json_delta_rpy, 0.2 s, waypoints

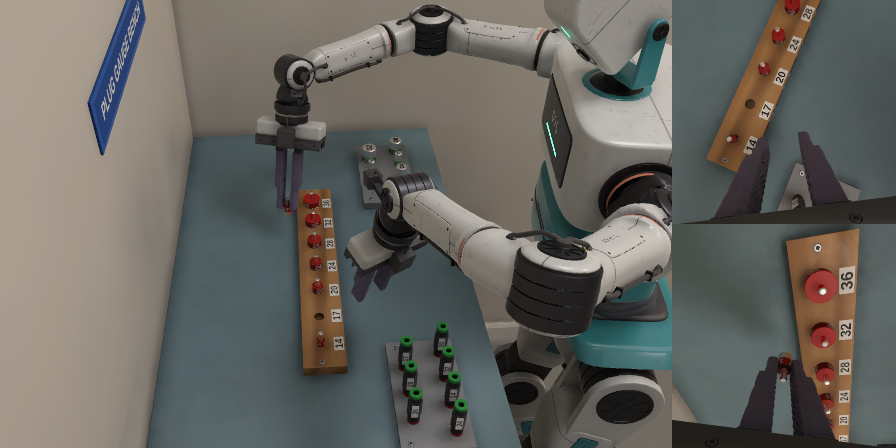R 606 -117 84, 5 33 -94, -99 15 0, 15. L 431 151 127, 19 -25 -95, -78 -63 1, 35. Base. Camera 416 1013 991, 6 -76 -65, -100 -8 0

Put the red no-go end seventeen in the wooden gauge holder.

{"right": {"position": {"x": -1.1, "y": 54.1, "z": -0.3}, "rotation": {"roll": 0.2, "pitch": 0.1, "yaw": 1.5}, "grip": 0.06}, "left": {"position": {"x": -35.8, "y": 34.7, "z": 12.0}, "rotation": {"roll": 6.8, "pitch": 5.5, "yaw": -1.7}}}
